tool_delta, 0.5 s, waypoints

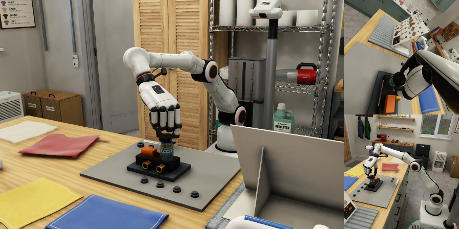R -30 423 1159, 0 100 -1, 64 -1 -77, 36, tips 21 27 176, 21 107 179, 9 62 105, -14 57 94, -30 55 84. Base. Camera 578, -1 29 96, 100 2 0

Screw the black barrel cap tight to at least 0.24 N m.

R502499500501502499493t500505500i500493499m500500500r500500499l501500500
